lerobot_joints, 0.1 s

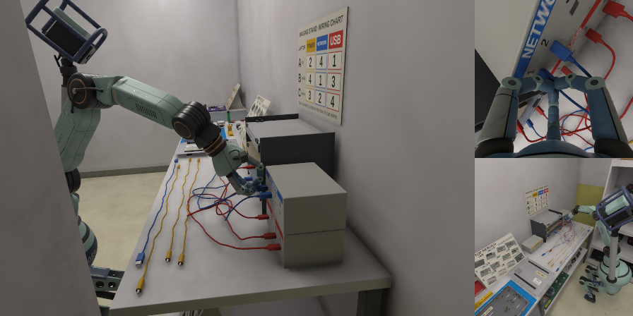R joints 31 20 77 -144 -42 -49, 639 -267 128, 61 -1 -79, -79 1 -61, 1, tips 0 -7 130, 9 4 134, -7 4 134. Torso joints 48. Base. Camera 536 -974 448, 8 95 -31, 99 -10 -6
{"j1.pos": 31.0, "j2.pos": 20.2, "j3.pos": 76.8, "j4.pos": -143.9, "j5.pos": -41.7, "j6.pos": -48.7, "grip.pos": 0, "thumb_x.pos": 0.0, "thumb_y.pos": -7.4, "thumb_z.pos": 130.5, "index_x.pos": 8.7, "index_y.pos": 3.5, "index_z.pos": 134.1, "middle_x.pos": -7.4, "middle_y.pos": 3.6, "middle_z.pos": 134.2, "t1.pos": 48.0, "forward.pos": 0.0, "left.pos": 0.0, "turn_left.pos": 0.0}

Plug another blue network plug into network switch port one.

{"j1.pos": 30.6, "j2.pos": 21.3, "j3.pos": 75.3, "j4.pos": -144.4, "j5.pos": -41.8, "j6.pos": -47.9, "grip.pos": 0, "thumb_x.pos": 0.0, "thumb_y.pos": -4.4, "thumb_z.pos": 128.0, "index_x.pos": -4.4, "index_y.pos": -2.7, "index_z.pos": 125.1, "middle_x.pos": 5.3, "middle_y.pos": -2.5, "middle_z.pos": 125.2, "t1.pos": 47.9, "forward.pos": 0.2, "left.pos": 0.0, "turn_left.pos": 0.0}
